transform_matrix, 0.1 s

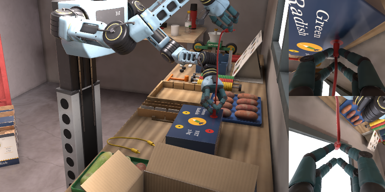R 630 33 467, 38 64 -67, -86 51 0, 9, tips 19 -11 131, 19 13 131, -19 6 130, -19 -6 130. L 617 -5 147, 43 -58 -69, 79 62 -2, 6, tips 18 9 130, 19 -13 130, -19 -5 130, -19 5 130. Base. Camera 973 -1091 635, -50 79 -37, 85 53 0
right matrix: -0.342 -0.858 0.384 0.630 -0.576 0.514 0.636 0.033 -0.743 -0.003 -0.669 0.467; gripper: 0.009; thumb: 0.019 -0.011 0.131; index: 0.019 0.013 0.131; middle: -0.019 0.006 0.130; ring: -0.019 -0.006 0.130
left matrix: -0.441 0.787 0.431 0.617 0.537 0.616 -0.577 -0.005 -0.719 -0.023 -0.694 0.147; gripper: 0.006; thumb: 0.018 0.009 0.130; index: 0.019 -0.013 0.130; middle: -0.019 -0.005 0.130; ring: -0.019 0.005 0.130
base: 0.000 0.000 0.000

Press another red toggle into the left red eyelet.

right matrix: -0.347 -0.856 0.384 0.632 -0.572 0.518 0.637 0.033 -0.744 0.002 -0.669 0.467; gripper: 0.000; thumb: 0.019 -0.006 0.129; index: 0.018 0.004 0.128; middle: -0.019 0.000 0.128; ring: -0.019 0.000 0.128
left matrix: -0.444 0.787 0.428 0.618 0.538 0.616 -0.576 -0.005 -0.717 -0.026 -0.697 0.135; gripper: 0.000; thumb: 0.018 -0.015 0.116; index: 0.019 0.026 0.102; middle: -0.019 0.029 0.102; ring: -0.019 -0.029 0.102
